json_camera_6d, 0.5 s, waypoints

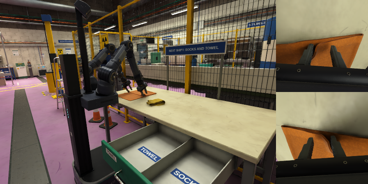R 73 21 1570, 33 76 56, -67 61 -43, 40. L -98 -20 1771, 45 79 42, 67 -61 43, 40. Base. Camera 1249, -5 -97 -24
{"right": {"position": [0.073, 0.021, 1.570], "rotation": [0.668, 0.226, -0.709, -0.666, 0.606, -0.435], "gripper": 0.040}, "left": {"position": [-0.098, -0.020, 1.771], "rotation": [-0.597, -0.083, 0.798, 0.666, -0.606, 0.435], "gripper": 0.040}, "base": [0.000, 0.000, 0.000]}

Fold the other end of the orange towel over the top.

{"right": {"position": [0.007, -0.010, 1.512], "rotation": [0.642, 0.185, -0.744, -0.746, 0.375, -0.550], "gripper": 0.048}, "left": {"position": [-0.160, -0.050, 1.708], "rotation": [-0.627, -0.121, 0.770, 0.747, -0.373, 0.550], "gripper": 0.048}, "base": [0.000, 0.000, 0.000]}
